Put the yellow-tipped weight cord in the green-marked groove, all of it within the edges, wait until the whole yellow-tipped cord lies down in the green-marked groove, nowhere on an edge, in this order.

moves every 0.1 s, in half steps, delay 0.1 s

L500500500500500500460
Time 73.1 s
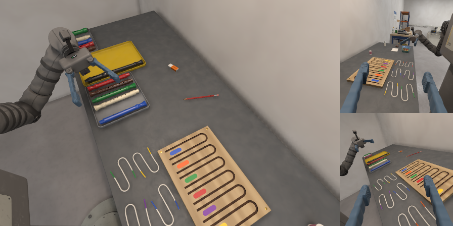C557 R503618228493527596599514504124e448647129 L446604342560515421420510441124e354645352

L505508491499504506460
L511522479498512512460
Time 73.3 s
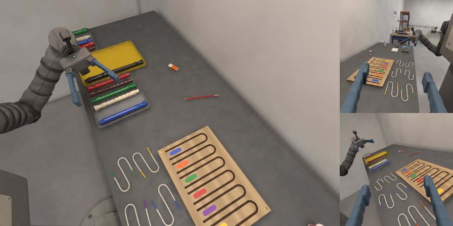C557 R503618228493527596599514504124e448647129 L446604342560515421420509441124e354645352

L524544454500526527460
L536568431505538543460
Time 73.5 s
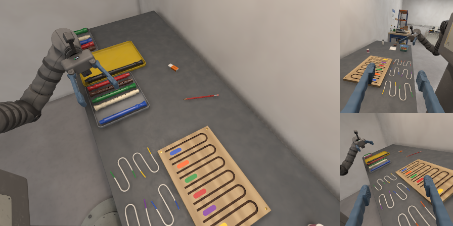C557 R503618228493527596599514504124e448647129 L447607339556517419417505444086e354644353

L546582411518542557460e566442577
L549588406533540562460e596432584
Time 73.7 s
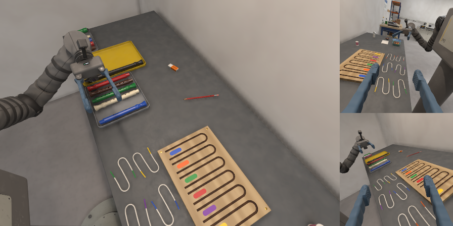C557 R503618228493527596599514504124e448647129 L450613333542525413411494455070e357641357

L548584408552532561460e618430577
L547582414567522557475e637432562
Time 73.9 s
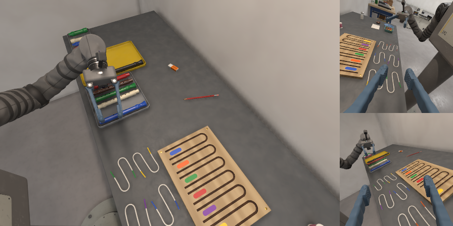C557 R503618228493527596599514504124e448647129 L455620324524541412408481466035e365635364

L549580419579510548500e649440543
L548582424584500539500e655446522
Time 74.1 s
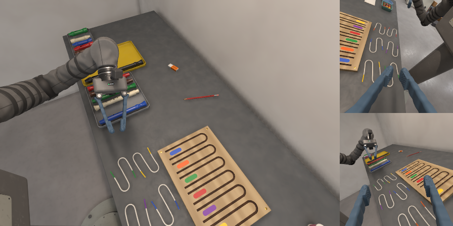C557 R503618228493527596599514504124e448647129 L459628316509561421410472468015e376629370

L548588428587490527500e657452502
L548598433589482519500e659458483
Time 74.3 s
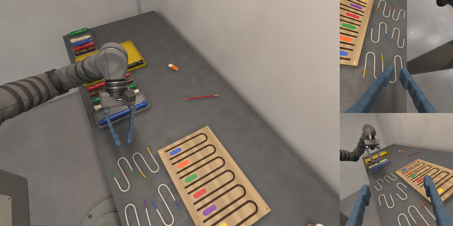C557 R503618228493527596599514504124e448647129 L463635310501580439413471461015e390625373

L545602440585478510500e652454473
L541600447577476504500e641446467
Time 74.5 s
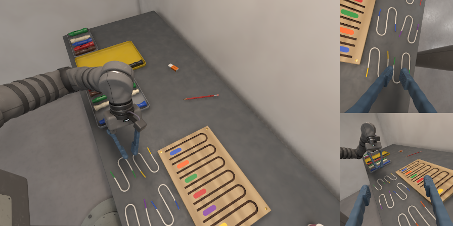C557 R503618228493527596599514504124e448647129 L467644304498593463417478449015e404621372

L532584460561480500500e615444469
L523562473542486497500e585452474
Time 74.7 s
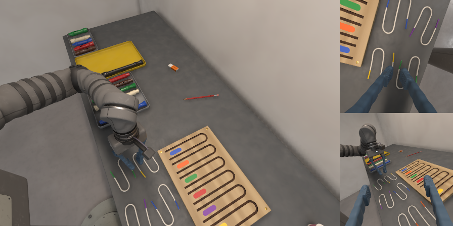C557 R503618228493527596599514504124e448647129 L471653299498599485421489440015e417617369

L512536486524492497500e549470485
Le522486493
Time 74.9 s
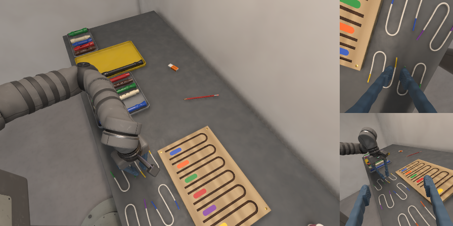C557 R503618228493527596599514504124e448647129 L472658297499600497423498436015e426612366

hold
hold
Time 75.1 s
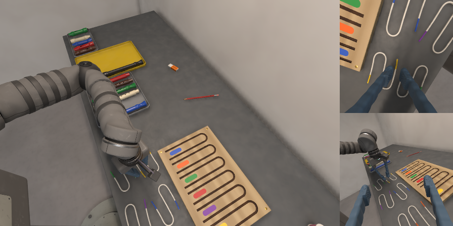C557 R503618228493527596599514504124e448647129 L473660297500600500424500435015e428610365

L500504500
L500518500e496500503
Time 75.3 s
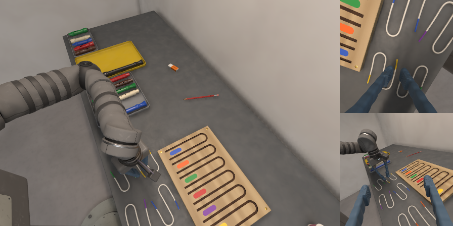C557 R503618228493527596599514504124e448647129 L473660297500600500424500435015e428610365

L500532500e495498504
L500540500e495494506
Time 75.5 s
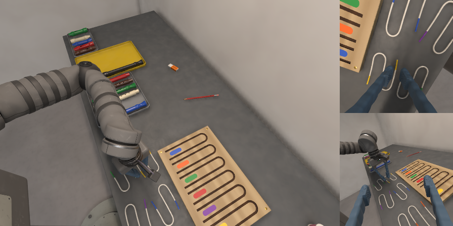C557 R503618228493527596599514504124e448647129 L473661297500600500424500435015e428610365

L500540500e495494504
L500534500e497494505
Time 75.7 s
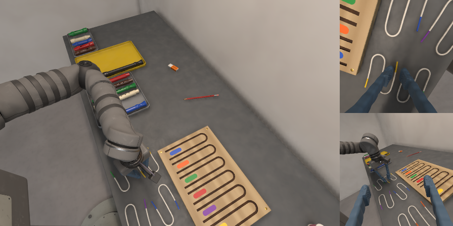C557 R503618228493527596599514504124e448647129 L473665297500600500424500435015e428610366

L500528500e496496503
L500518500
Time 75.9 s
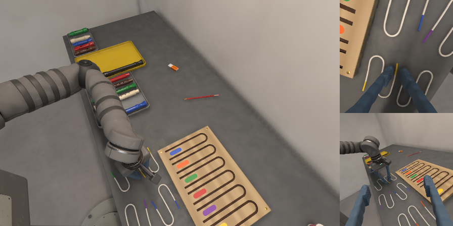C557 R503618228493527596599514504124e448647129 L473668297500600500424500435015e428609366

hold
L500508500500500500492
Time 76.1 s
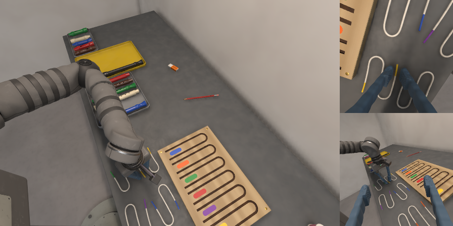C557 R503618228493527596599514504124e448647129 L473668297500600500424500435015e428609366

L500508500500500500492
L500508500500500500492
hold
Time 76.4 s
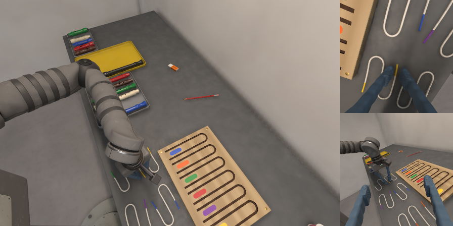C557 R503618228493527596599514504124e448647129 L473668297500600500424500435015e428608367

hold
hold
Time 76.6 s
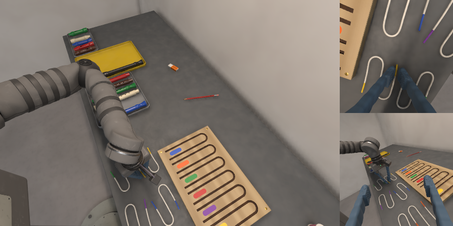C557 R503618228493527596599514504124e448647129 L473669296500600500424500435006e428608366

L501506503500500500495
hold
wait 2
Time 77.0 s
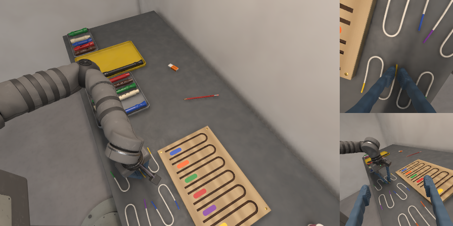C557 R503618228493527596599514504124e448647129 L473669296500600500424500435006e428609366

hold
hold
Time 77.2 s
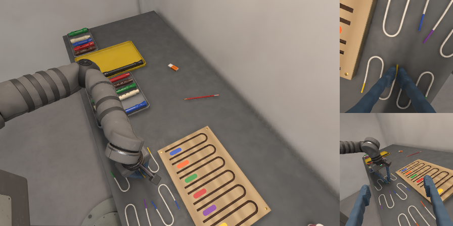C557 R503618228493527596599514504124e448647129 L473669297500600500424500435000e428609366

hold
hold
L504490497500488500500e507488499
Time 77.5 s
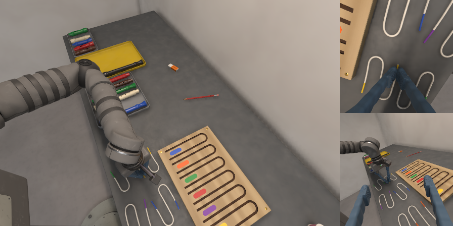C557 R503618228493527596599514504124e448647129 L473669297500600500424500435000e428609366

L507470490496472498500e513478500
L517442475489444486500
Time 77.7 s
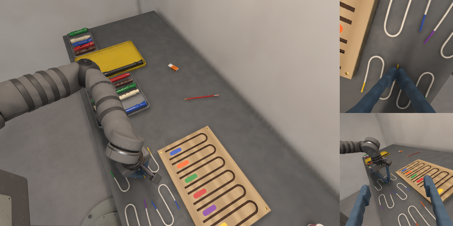C557 R503618228493527596599514504124e448647129 L473668296500600500426500432000e428608367

L528424463481420472500e493496505
L542424454480402465500e510488498
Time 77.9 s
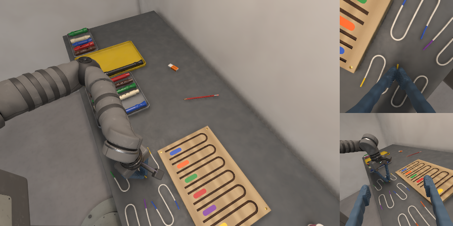C557 R503618228493527596599514504124e448647129 L475663294505600497439501420000e429606367

L557438455485396468500e542462484
L566480478494396490500e566448469
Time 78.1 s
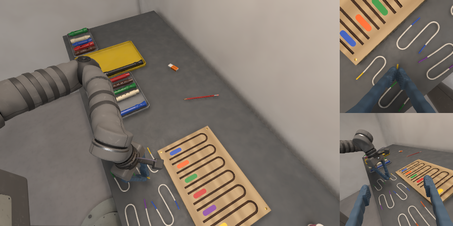C557 R503618228493527596599514504124e448647129 L478656290517598495466501406000e428606367

L569524506497398514500e567458462
L565550531495404531500e548490464
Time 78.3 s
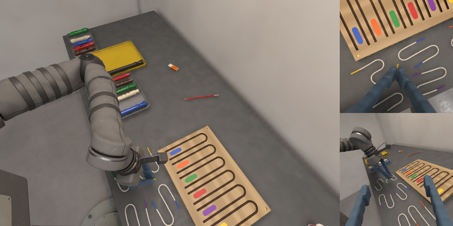C557 R503618228493527596599514504124e448647129 L484655288521598499497500400000e434602365

L555554537491416534500
L540540532492440525500
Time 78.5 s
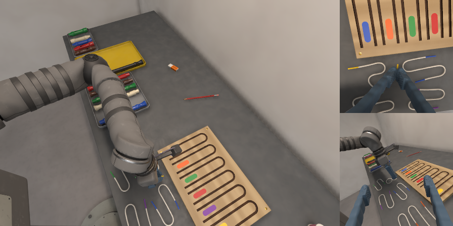C557 R503618228493527596599514504124e448647129 L490660291510599502526500403000e439599361

L527526521494466515500
L515512510496486507500
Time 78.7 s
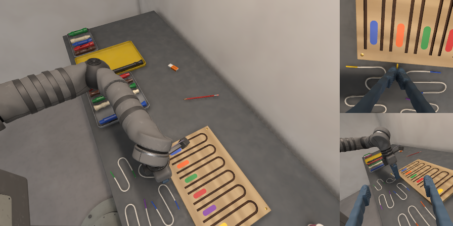C557 R503618228493527596599514504124e448647129 L493663294502600501543500410000e440602359

hold
L501502503
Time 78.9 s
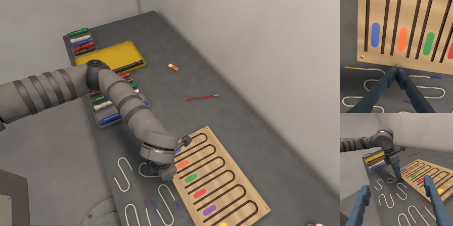C557 R503618228493527596599514504124e448647129 L495664295500600500546500411000e441603358

L499500502501500498500
hold
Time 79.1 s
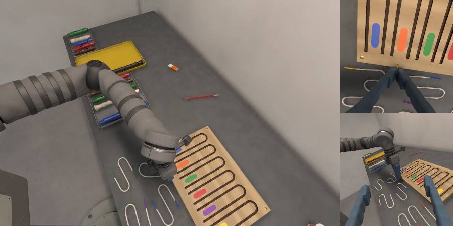C557 R503618228493527596599514504124e448647129 L495664295500600499546500411000e441603358

hold
L500500500500500500514
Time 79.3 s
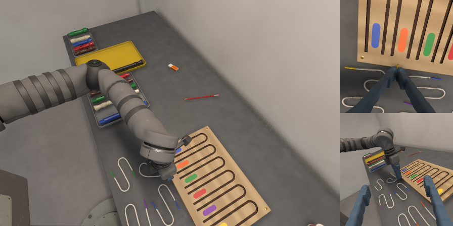C557 R503618228493527596599514504124e448647129 L495664295500600500546500411000e440603358

hold
hold
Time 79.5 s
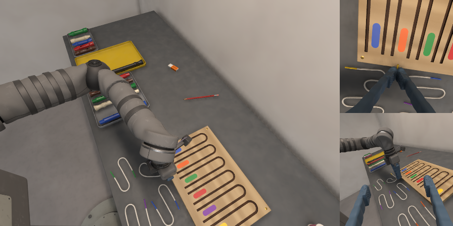C557 R503618228493527596599514504124e448647129 L495664295500600500546500411001e440603358

hold
L498500499
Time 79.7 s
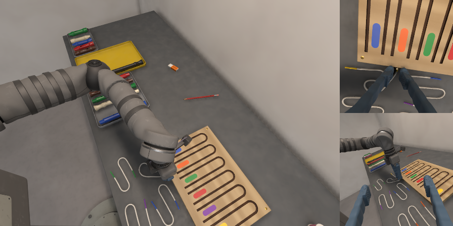C557 R503618228493527596599514504124e448647129 L495664295500600500546500411014e440603358

L493502496
L488504494
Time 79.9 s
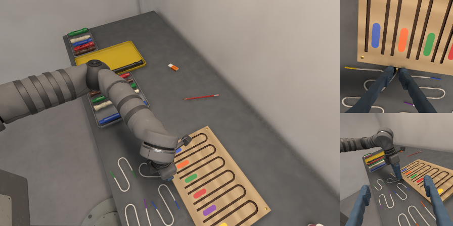C557 R503618228493527596599514504124e448647129 L495664295500600500546500411014e440603358

L489516494
L496526498
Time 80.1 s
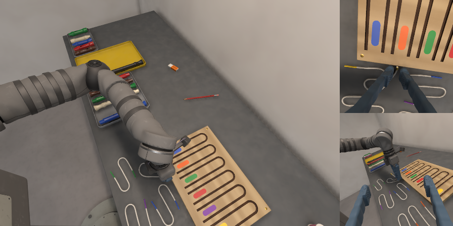C557 R503618228493527596599514504124e448647129 L493664294500600500546500411014e440603359

L502530501
L504524502
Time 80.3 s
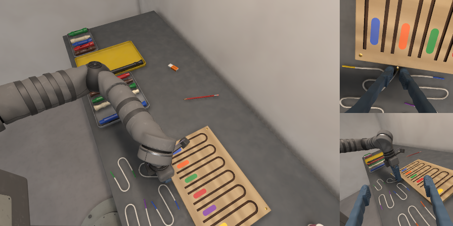C557 R503618228493527596599514504124e448647129 L493667294500600500546500411014e440605358

L504514502
L502508501
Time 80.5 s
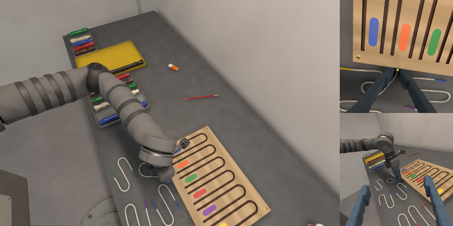C557 R503618228493527596599514504124e448647129 L493668294500600500546500411014e440606358

L502508501500500500486
hold
hold
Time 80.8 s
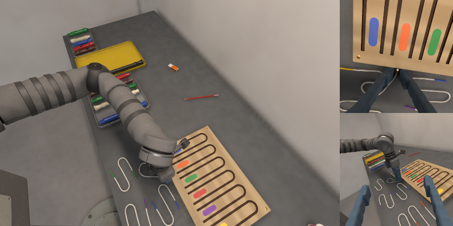C557 R503618228493527596599514504124e448647129 L493668294500600500546500411014e440606358

hold
L501506498
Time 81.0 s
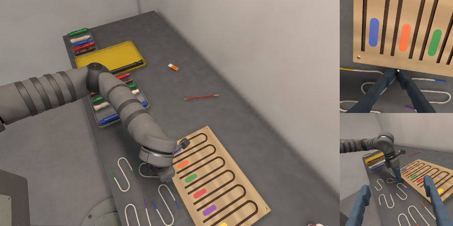C557 R503618228493527596599514504124e448647129 L494669294500600500546500411002e440606358

hold
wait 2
L499490497504514493500
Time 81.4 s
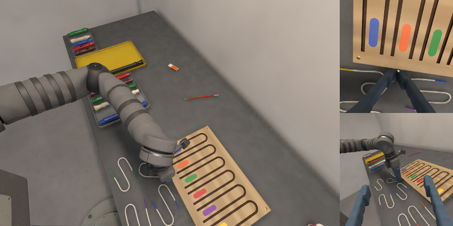C557 R503618228493527596599514504124e448647129 L494669294500600500546500411002e440606358

L498468499506528483500
L498428512509542473500
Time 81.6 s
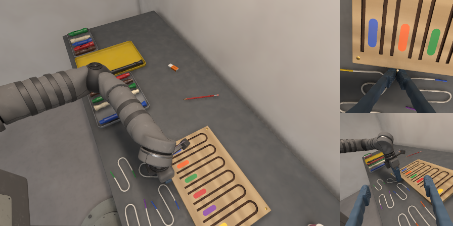C557 R503618228493527596599514504124e448647129 L494668294502600501542500409002e440605358

L499394529510550467500
L493374539509554466500
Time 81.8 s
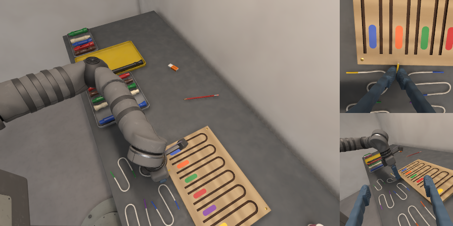C557 R503618228493527596599514504124e448647129 L493661295512599503530499405002e439602361

L483366541506554467500
L478366538503550468500
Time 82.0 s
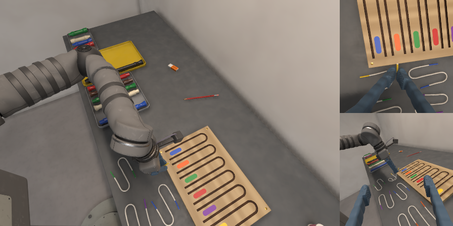C557 R503618228493527596599514504124e448647129 L493650299523597503514500401002e435594366

L478366534500548469500
L481366533499544472500
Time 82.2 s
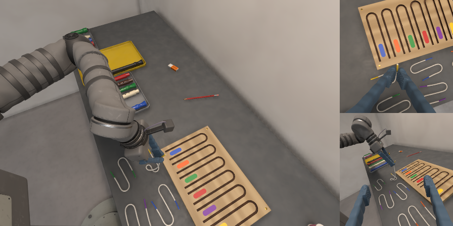C557 R503618228493526596599514504124e448647129 L491638302533594499498500400002e428588372

L482366536496542473500
L484366535495540475500
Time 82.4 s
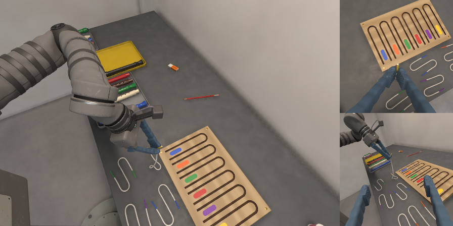C557 R503618228493526596599514504124e448647129 L489626305540591494485500401002e420583377

L486366531494538477500e416474531
L492366520493534478500
